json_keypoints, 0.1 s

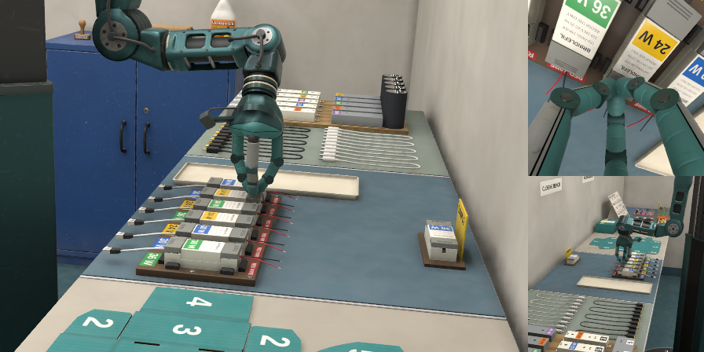R 247 -241 64, 0 0 -100, 60 80 0, 0, tips 0 -7 154, 6 4 154, -7 4 152. Base. Camera -401 -1351 462, 49 82 -28, 86 -50 5
{"arm": {"points": [246.6, -240.7, 184.3, 240.6, -248.9, 64.3, 252.6, -232.9, 64.3], "thumb": [0.0, -6.7, 153.6], "index": [6.2, 3.6, 153.9], "middle": [-7.4, 4.3, 152.4]}, "base": [0.0, 0.0, 0.000]}

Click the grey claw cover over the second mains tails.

{"arm": {"points": [252.3, -234.7, 171.3, 246.5, -242.2, 51.2, 258.7, -225.9, 51.3], "thumb": [0.0, 1.6, 149.5], "index": [-3.9, -2.5, 148.3], "middle": [-0.3, 0.2, 148.4]}, "base": [-0.1, 0.0, 0.000]}
